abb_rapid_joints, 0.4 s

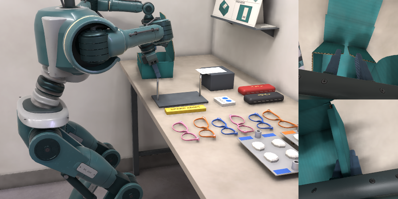R joints 92 -20 -104 66 -102 83 -75, 447 160 18, 32 -11 -94, -30 -95 1, 9. L joints 113 58 -117 82 103 -80 -87, 515 389 99, 6 -2 -100, 95 -30 6, 32. Torso joints 255. Base. Camera -207 -1229 484, 37 85 -36, 91 -40 -1
T_ROB_R: MoveAbsJ [91.7,-19.7,-103.7,65.7,-101.6,82.8,-75.0], vmax, fine, tool0;
T_ROB_R: g_MoveTo 9.2;
T_ROB_L: MoveAbsJ [112.6,58.0,-117.5,82.1,103.0,-80.4,-86.7], vmax, fine, tool0;
T_ROB_L: g_MoveTo 32.4;
Set_torso [255.2];
Set_base [0.0,0.0,0.0];

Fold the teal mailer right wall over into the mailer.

T_ROB_R: MoveAbsJ [90.1,-20.7,-105.3,63.6,-102.6,81.4,-75.4], vmax, fine, tool0;
T_ROB_R: g_MoveTo 4.2;
T_ROB_L: MoveAbsJ [106.0,59.8,-118.3,83.4,100.0,-70.5,-86.8], vmax, fine, tool0;
T_ROB_L: g_MoveTo 38.1;
Set_torso [254.3];
